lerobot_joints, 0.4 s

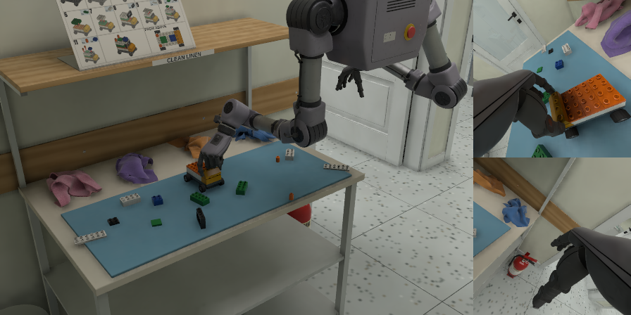R joints -26 19 140 9 -75 15, 330 -310 238, 0 0 -100, 100 0 0, 96, tips 15 -12 123, 26 105 124, 5 106 125, -16 106 122, -40 102 103. L joints -3 -5 87 -42 -90 101, 361 347 82, 1 1 -100, 15 -99 0, 37, tips 15 -11 124, 24 -82 126, 5 -45 63, -12 -43 55, -28 -40 51. Torso joints 603. Base. Camera -990 1244 935, 72 -54 -44, -60 -80 -1
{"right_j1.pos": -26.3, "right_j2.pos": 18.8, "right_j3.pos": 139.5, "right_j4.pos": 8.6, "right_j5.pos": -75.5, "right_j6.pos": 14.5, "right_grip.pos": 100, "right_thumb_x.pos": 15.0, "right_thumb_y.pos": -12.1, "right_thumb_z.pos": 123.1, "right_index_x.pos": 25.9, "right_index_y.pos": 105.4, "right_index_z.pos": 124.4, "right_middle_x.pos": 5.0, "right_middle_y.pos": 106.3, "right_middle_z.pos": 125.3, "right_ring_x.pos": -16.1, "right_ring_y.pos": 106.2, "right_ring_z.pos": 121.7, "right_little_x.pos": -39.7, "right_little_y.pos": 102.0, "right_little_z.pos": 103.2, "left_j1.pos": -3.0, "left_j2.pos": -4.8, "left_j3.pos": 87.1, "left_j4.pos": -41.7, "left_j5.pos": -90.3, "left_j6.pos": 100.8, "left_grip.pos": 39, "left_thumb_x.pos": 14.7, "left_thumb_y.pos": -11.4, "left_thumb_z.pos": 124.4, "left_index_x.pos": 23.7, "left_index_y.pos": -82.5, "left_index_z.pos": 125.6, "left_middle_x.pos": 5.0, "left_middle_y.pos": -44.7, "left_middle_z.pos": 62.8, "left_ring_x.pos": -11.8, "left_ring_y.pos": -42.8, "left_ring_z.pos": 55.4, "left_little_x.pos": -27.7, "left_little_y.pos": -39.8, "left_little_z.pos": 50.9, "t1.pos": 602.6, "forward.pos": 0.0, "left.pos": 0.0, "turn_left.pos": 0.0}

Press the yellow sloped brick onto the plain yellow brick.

{"right_j1.pos": -26.6, "right_j2.pos": 19.1, "right_j3.pos": 139.7, "right_j4.pos": 8.6, "right_j5.pos": -75.4, "right_j6.pos": 14.8, "right_grip.pos": 100, "right_thumb_x.pos": 15.0, "right_thumb_y.pos": -12.0, "right_thumb_z.pos": 123.1, "right_index_x.pos": 25.9, "right_index_y.pos": 105.4, "right_index_z.pos": 124.4, "right_middle_x.pos": 5.0, "right_middle_y.pos": 106.3, "right_middle_z.pos": 125.3, "right_ring_x.pos": -16.1, "right_ring_y.pos": 106.2, "right_ring_z.pos": 121.8, "right_little_x.pos": -39.7, "right_little_y.pos": 102.0, "right_little_z.pos": 103.2, "left_j1.pos": -3.4, "left_j2.pos": -4.9, "left_j3.pos": 85.4, "left_j4.pos": -41.5, "left_j5.pos": -89.2, "left_j6.pos": 101.7, "left_grip.pos": 23, "left_thumb_x.pos": 21.4, "left_thumb_y.pos": -49.8, "left_thumb_z.pos": 114.3, "left_index_x.pos": 20.7, "left_index_y.pos": -45.9, "left_index_z.pos": 115.6, "left_middle_x.pos": 5.0, "left_middle_y.pos": -44.8, "left_middle_z.pos": 62.7, "left_ring_x.pos": -11.6, "left_ring_y.pos": -42.0, "left_ring_z.pos": 56.0, "left_little_x.pos": -27.5, "left_little_y.pos": -39.9, "left_little_z.pos": 50.9, "t1.pos": 602.3, "forward.pos": -0.1, "left.pos": 0.2, "turn_left.pos": 0.0}
